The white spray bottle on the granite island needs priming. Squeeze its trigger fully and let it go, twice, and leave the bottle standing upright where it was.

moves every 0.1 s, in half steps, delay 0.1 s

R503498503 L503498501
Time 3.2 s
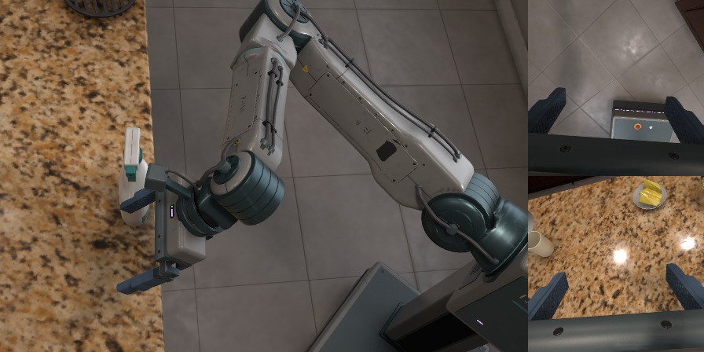C563 R484711321433573487494512599110e538701411 L607805143500600500421500562110e660784209

R505494502e500492500 L503494501
R505484502e502484499 L503486501e497486499
R505470502e502468499 L503472501e497472499
R504456500e502452499 L503456501e497456499
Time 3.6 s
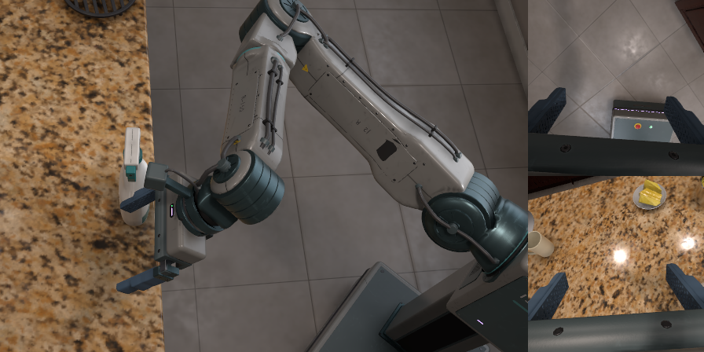C563 R484709321433573487494512599110e538700411 L607804143500600500421500562110e660783209

R504442500e507430502 L503440501e497444499
R503428501e517400504 L503428501e497436497
R503426503e517400504 L502426499e496434495
R503430503e512410504 L504430499e497436497
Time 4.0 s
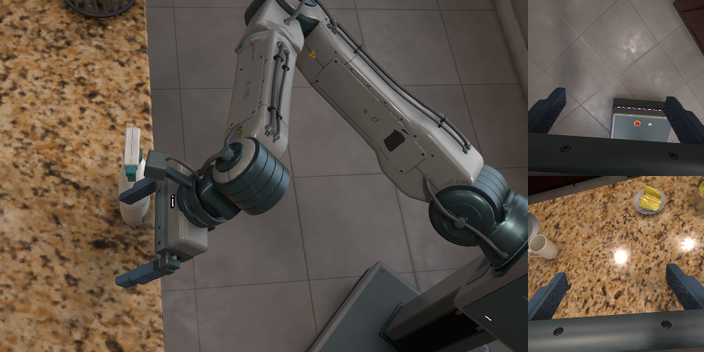C563 R484701321433573487494512599110e539691412 L607795143500600500421500562110e660776209

R504438500e503434501 L504440500e499440498
R504438500e502432499 L503440501e499440498
R503438501e502434499 L503438501e497438499
R503440503e499440498 L503440501e497440499
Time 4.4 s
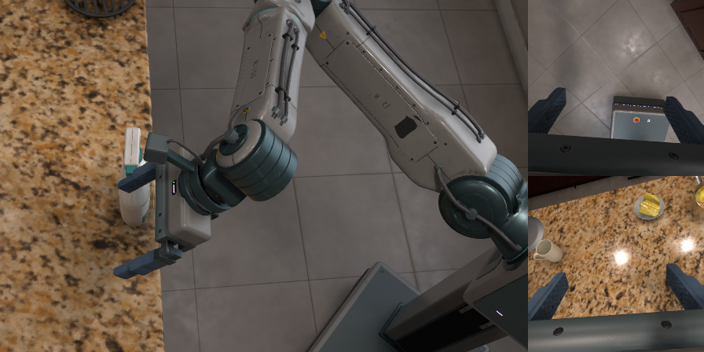C563 R484691321433573487494512599110e540679412 L607786143500600500421500562110e659767209

R505440502e499442498 L503440501e499440498
R505440502e497444499 L504442500e500440500
R504438500e499440498 L503440501e499438498
R504436500e500436500 L503438501e499436498
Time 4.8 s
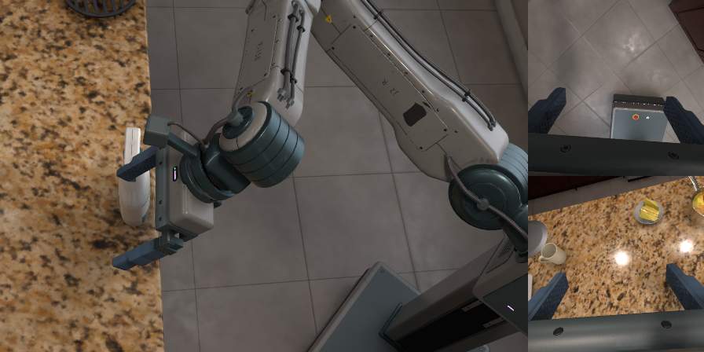C563 R484682321433573487494512599110e540670412 L607776143500600500421500562110e659758209

R504436500e502432499 L503436501e497436499
R505438502e500436500 L503438501e497436499
R505442502e495450498 L504442500e499440498
R503452503e483482494 L504452500e501444502
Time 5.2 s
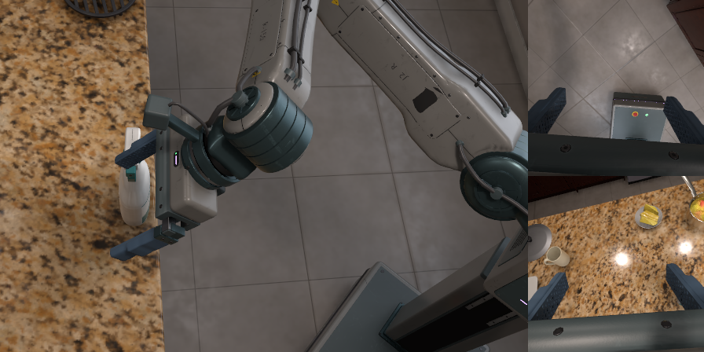C563 R484673321433573487494512599110e540660412 L607767143500600500421500562110e659748209

R503466501e484492493 L504466499e500458500
R503482501e490498495 L502482499
hold
hold
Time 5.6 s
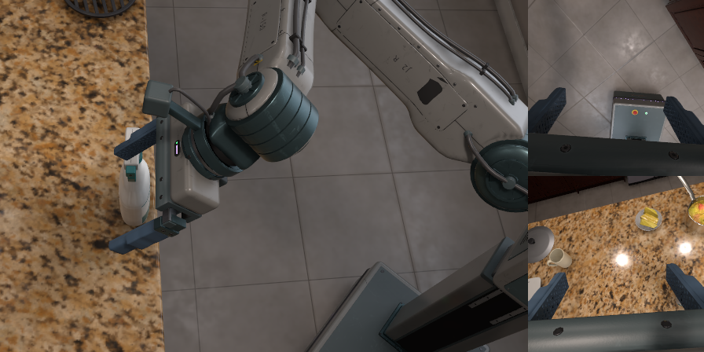C563 R484668321433573487494512599110e537659411 L607762143500600500421500562110e660741209

hold
hold
R505514502504504505500
R503538501509510512500
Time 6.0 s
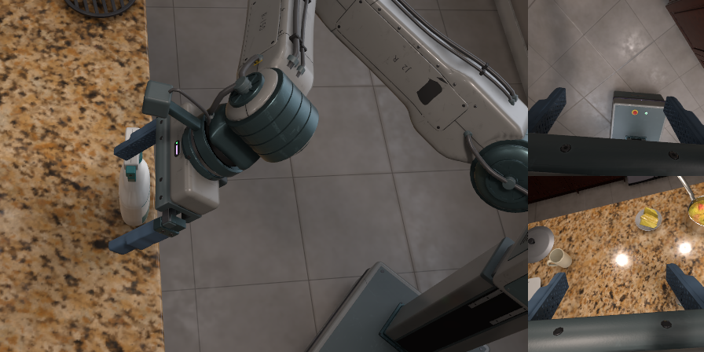C563 R484668321433573488495512599110e537659411 L607762143500600500421500562110e660741209

R503568501514516518500
R503588501518520525500
R504606505519522531500e464588469
R509616512520522535500e473578474
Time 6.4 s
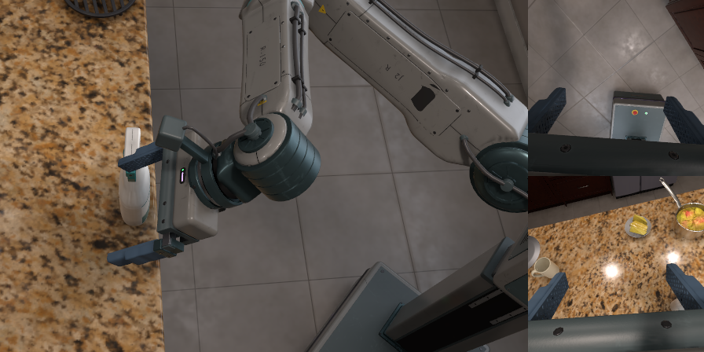C563 R484679320426567498502504600110e534664409 L607762143500600500421500562110e660741209

R515620516516520535500e479560480
R516616524514518535500e492532490 Le498498501
R519612531511516534500e494512496
R522610541511514534500e496510495
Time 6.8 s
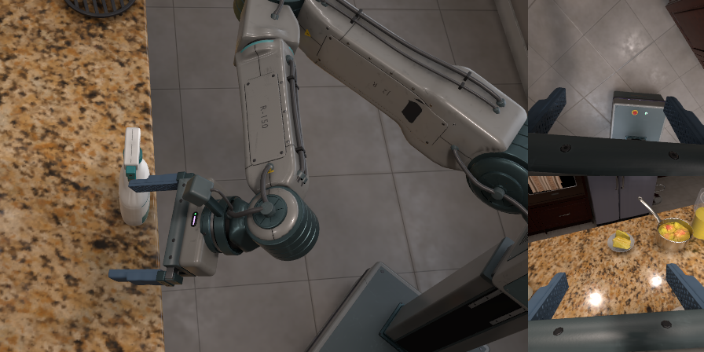C563 R485698322415551513513496599110e531673406 L607762143500600500421500562110e660741209

R523610547509512535500e504546505
R525612559508510538500e508556510
R527612569507508536500e507536508
R530604576505506535500e511526513
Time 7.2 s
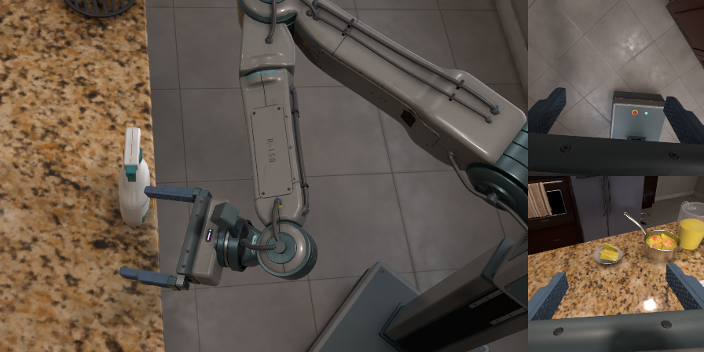C563 R488718330407531522522495598110e532680406 L607762143500600500421500562110e660741209

R534596581504504533500e530558533
R537592589504502533500e546576546
R538590597504502533500e567590562
R537586606505498535500e573574566
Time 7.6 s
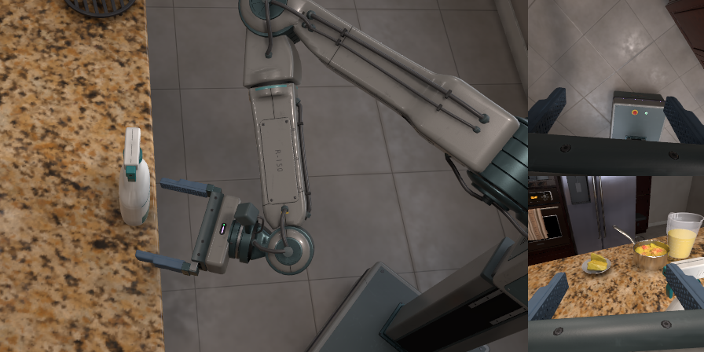C563 R493734343404513524524497597110e537689412 L607762143500600500421500562110e660741209

R537582612504496537500e586568572
R534574615504492539500e596558574
R531566612505488541500
R523552598504484539500
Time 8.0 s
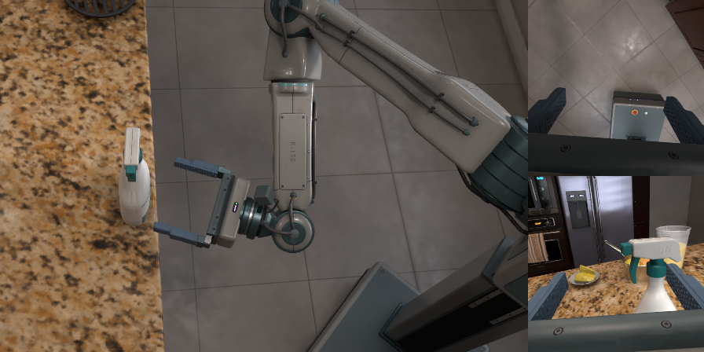C563 R497745358403495522522499598110e547697420 L607762143500600500421500562110e660741209

R517540581506484536500
R509526557506486532500
R504516537506488526500
hold
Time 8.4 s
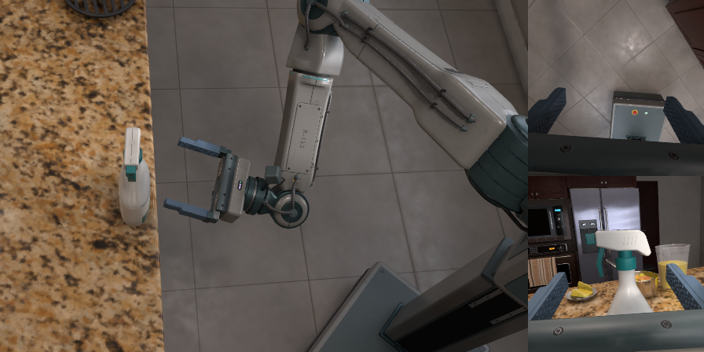C563 R499752371404476514514500599110e562704429 L607762143500600500421500562110e660741209

hold
hold
R503496501
hold
hold
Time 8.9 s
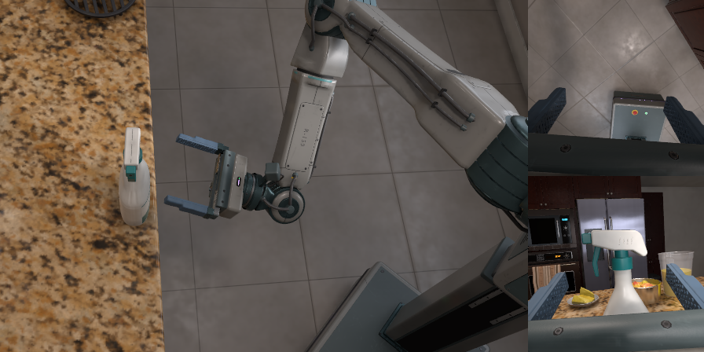C563 R499753372405471511511499599110e566707431 L607762143500600500421500562110e660741209

hold
hold
R504494500
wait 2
R504494500
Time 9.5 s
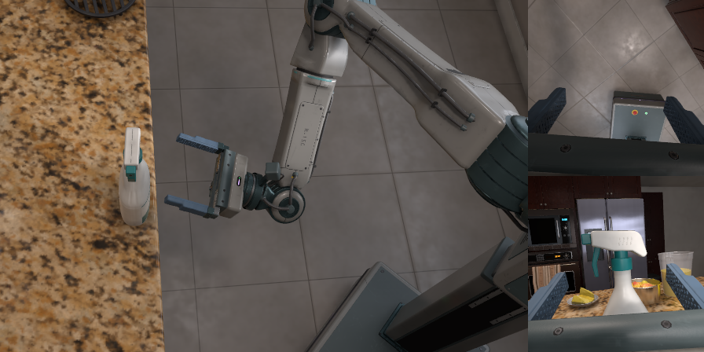C563 R499753372405471511512499599110e566706431 L607762143500600500421500562110e660741209

hold
R504496500
hold
R501498502
R484502502500496504500
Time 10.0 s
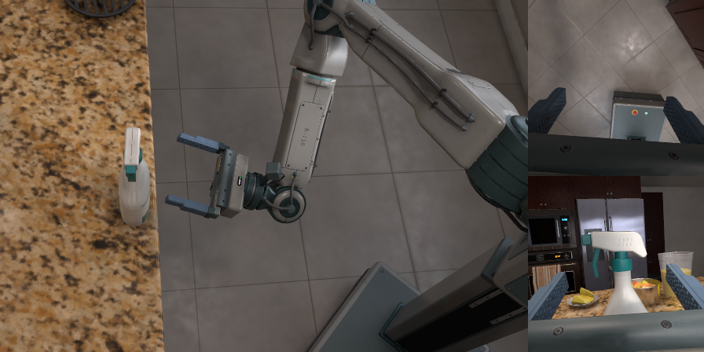C563 R499752372405471511512499599110e565706431 L607762143500600500421500562110e660741209

R459506505498492507500
R431504505498486511500
R410500507499480515500
R405490505501482513500
